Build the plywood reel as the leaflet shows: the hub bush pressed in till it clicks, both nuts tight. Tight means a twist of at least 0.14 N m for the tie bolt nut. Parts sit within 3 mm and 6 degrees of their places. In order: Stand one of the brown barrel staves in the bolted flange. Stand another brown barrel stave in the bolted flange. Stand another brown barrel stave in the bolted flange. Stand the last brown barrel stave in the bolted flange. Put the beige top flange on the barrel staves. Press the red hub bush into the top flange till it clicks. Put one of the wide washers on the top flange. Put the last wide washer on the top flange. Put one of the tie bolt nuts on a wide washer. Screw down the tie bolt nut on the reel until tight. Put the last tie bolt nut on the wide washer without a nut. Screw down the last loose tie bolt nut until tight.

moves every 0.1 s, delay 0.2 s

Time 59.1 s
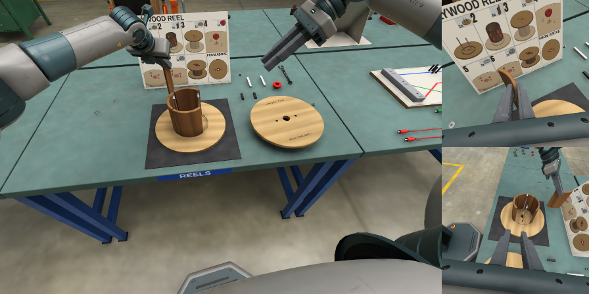C552 R534578384431572492490501599024e634548325 L456604431512576563598499482011e400553317

L568485472499503499500e528489510
L567487466499503499500e525487508
L562491458499503499500e519490506
L557495451499503500500
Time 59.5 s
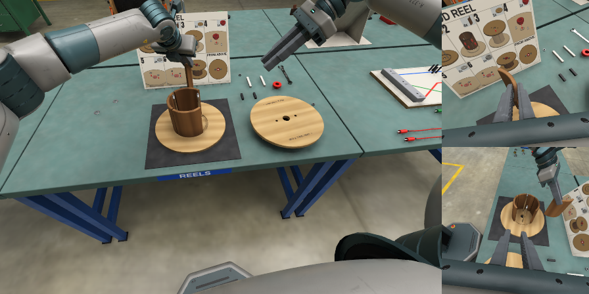C552 R534578384431572492490501599024e633548325 L478600424514577563598499479011e408549320

L547502443499503500500
L536511438499503500500
L518521436499503499500
L503529438499503499500
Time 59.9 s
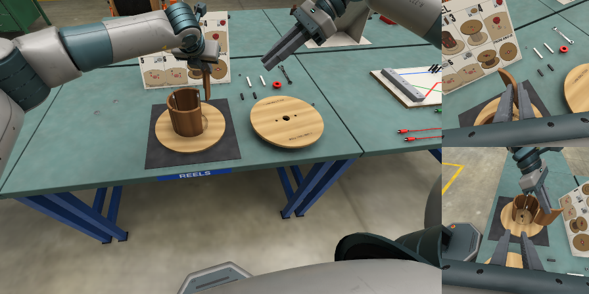C552 R534578384431572492490501599024e633548325 L494600408516577562597499476011e410547321

L490531447499503499500
L485529459499503500500
L487520474e483511493
L493511486e493504497
